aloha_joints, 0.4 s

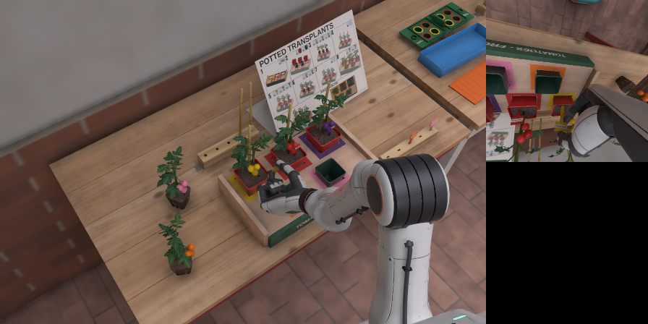R joints 12 23 136 126 41 46, 653 -41 967, 99 -7 -12, -7 51 -86, 9, tips 22 44 176, 22 87 178, 9 62 96, -14 59 85, -31 57 77. Torso joints 595. Base. Camera -43 339 2119, 54 -22 -82, -37 -93 0
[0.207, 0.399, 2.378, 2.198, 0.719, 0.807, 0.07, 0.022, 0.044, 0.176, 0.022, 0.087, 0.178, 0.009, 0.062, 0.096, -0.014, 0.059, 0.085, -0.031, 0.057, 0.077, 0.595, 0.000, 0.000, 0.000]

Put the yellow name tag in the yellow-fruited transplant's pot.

[0.186, 0.438, 2.337, 2.238, 0.722, 0.791, 0.00, 0.022, 0.047, 0.176, 0.022, 0.083, 0.177, 0.009, 0.062, 0.097, -0.014, 0.059, 0.085, -0.030, 0.057, 0.078, 0.595, 0.000, 0.000, 0.000]
